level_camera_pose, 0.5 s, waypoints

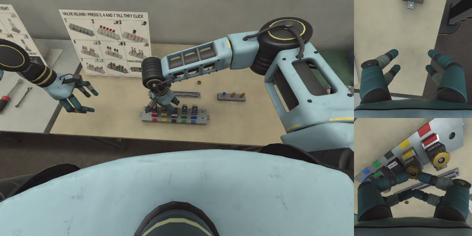R -47 478 278, 9 99 13, -83 0 55, 13, tips 19 -14 109, 19 15 109, -19 6 108, -19 -6 108. L -350 406 245, 22 98 2, 7 0 -100, 58, tips 19 37 131, 19 -37 131, -19 -36 131, -19 37 131. Base. Camera 572, 0 92 40, 100 0 0
R488620319509599513417500555013t500500500i500500500m500500500r500500500 L413601311522598502507500400058t500500500i500500500m500500500r500500500 B500500500

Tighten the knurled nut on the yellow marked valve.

R490620315517599499508500600000t500504498i500494497m500497497r500504497 L413602311522598502507500400058
